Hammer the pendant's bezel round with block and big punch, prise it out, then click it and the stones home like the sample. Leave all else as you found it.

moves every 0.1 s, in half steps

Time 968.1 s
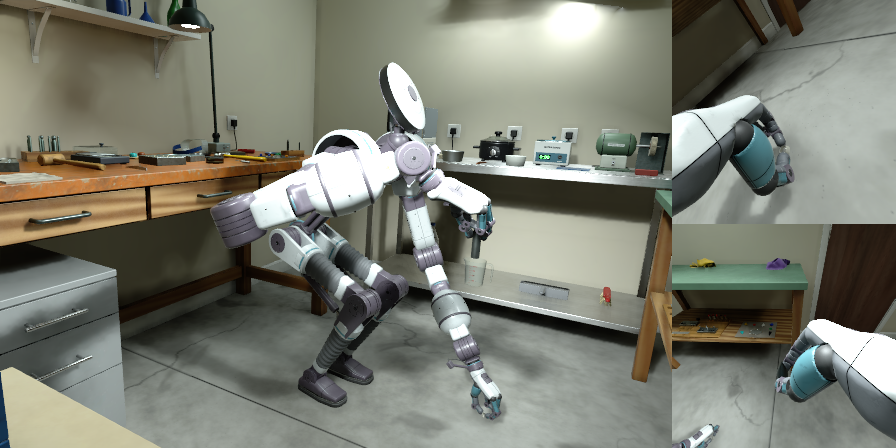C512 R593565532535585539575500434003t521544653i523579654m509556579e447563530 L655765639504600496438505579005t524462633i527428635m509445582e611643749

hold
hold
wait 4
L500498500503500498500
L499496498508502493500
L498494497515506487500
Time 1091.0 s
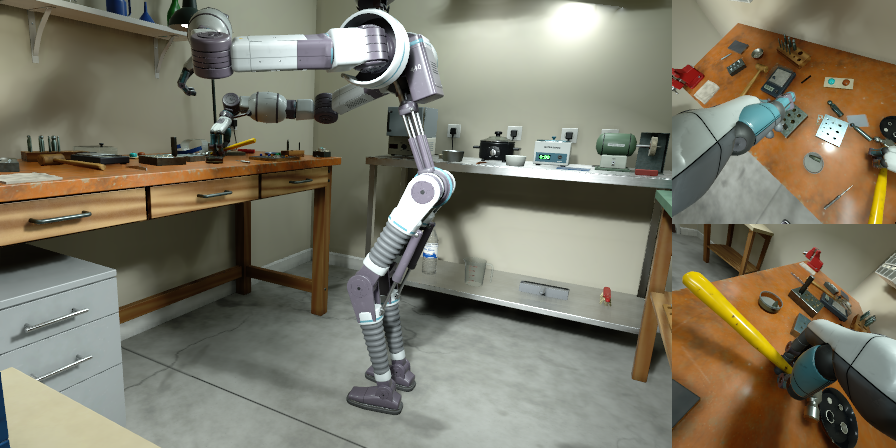C512 R374539777500600500462500407000t522553650i534568654m509568652e490484808 L376475708523592532580464547000t584382598i533399629m507395638e413457600

hold
Rt499502500
Rt499500500
Rt499499500m500501500
Ri500499500
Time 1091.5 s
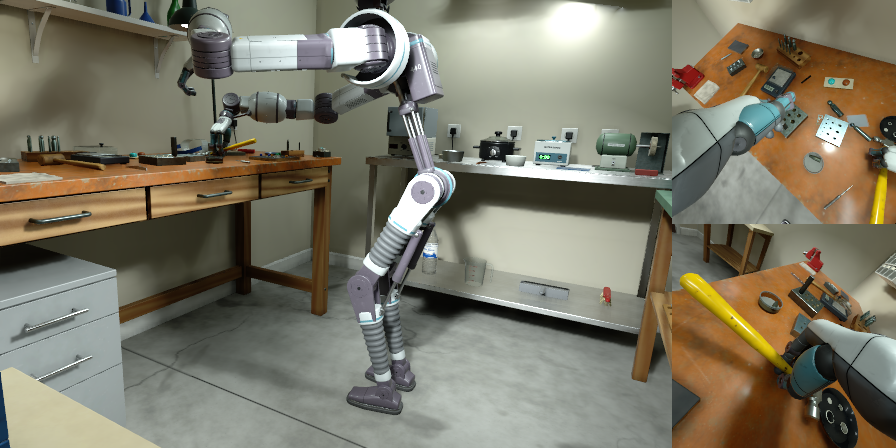C512 R374539777500600500462500407000t521551651i534568655m509568653e490484808 L376475708523592532580464547000t584382598i533399629m507395638e413457600

Rt500501500i500501500m500501500
Rt501501500
Rt501500500i500502500
R499498498m500501500
Rt500498500i500502500m500502500
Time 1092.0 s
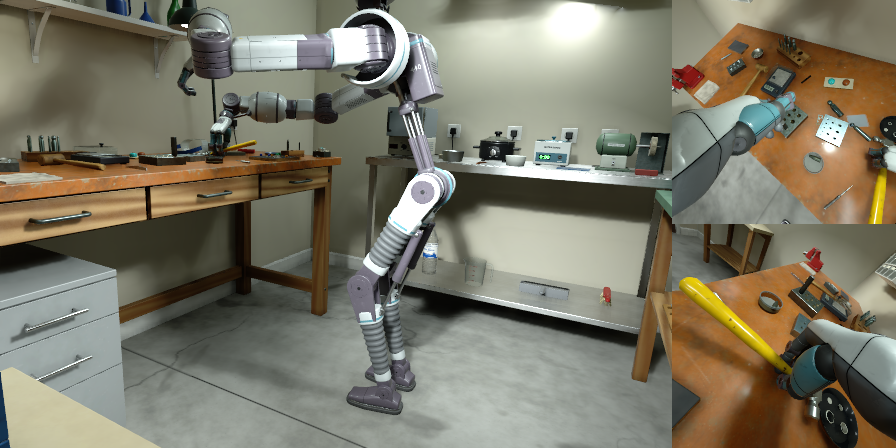C512 R374539777500600500462500407000t522550651i534570655m509570653e490484808 L376475708523592532580464547000t584382598i533399629m507395638e413457600

R500498500t500493500i500506500m500507500
Rt499485501i500510500m500512501
Rt499483501i500512500m500515500
Rt500482501i500512500m500516500
Rt500490501m500507500
